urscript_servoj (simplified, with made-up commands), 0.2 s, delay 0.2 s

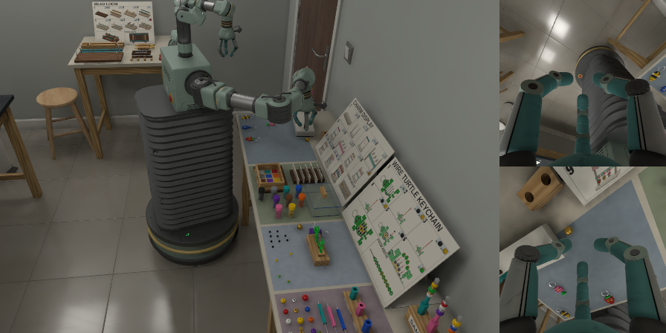R joints 99 58 -93 108 -127 108 4, 495 -329 916, 14 -4 -99, -97 -19 -13, 36, tips 0 -26 147, 23 13 147, -23 13 146. L joints 148 64 -125 128 157 -112 -127, 328 317 1036, 0 0 -100, 76 -65 0, 32, tips 0 24 146, 21 -12 147, -21 -12 147. Torso joints 278. Base. Camera -349 -1696 1867, 31 73 -61, 93 -36 3
right: servoj([1.7210, 1.0159, -1.6193, 1.8805, -2.2121, 1.8915, 0.0717])
right: rq_move(190)
right: set_thumb([0.000, -0.026, 0.147])
right: set_index([0.023, 0.013, 0.147])
right: set_middle([-0.023, 0.013, 0.146])
left: servoj([2.5887, 1.1194, -2.1747, 2.2284, 2.7329, -1.9611, -2.2148])
left: rq_move(197)
left: set_thumb([0.000, 0.024, 0.146])
left: set_index([0.021, -0.012, 0.147])
left: set_middle([-0.021, -0.012, 0.147])
set_torso([0.278])
set_base([0.000, 0.000, 0.0000])

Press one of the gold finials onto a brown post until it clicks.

right: servoj([1.5865, 0.9150, -1.6190, 1.7793, -2.2589, 1.7617, 0.1361])
right: set_index([0.022, 0.013, 0.147])
left: servoj([2.5906, 1.1199, -2.1751, 2.2301, 2.7340, -1.9617, -2.2134])
set_base([0.000, 0.000, -0.0001])
